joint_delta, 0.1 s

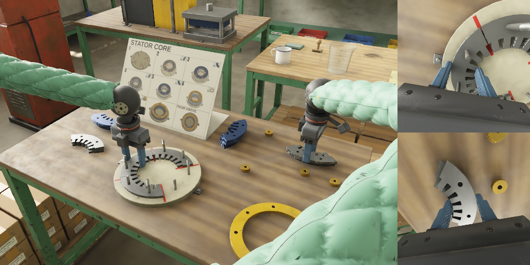R joints 104 34 -125 76 -71 67 131, 945 -289 30, 0 0 -100, -99 13 0, 49. L joints 100 48 -112 116 89 -74 62, 693 198 32, 0 0 -100, -8 -100 0, 49. Torso joints 631. Base. Camera 50 -356 677, 74 38 -56, 43 -90 -3

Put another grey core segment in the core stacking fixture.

R500500501500501501499490 L500500500500500499500517 B500500500
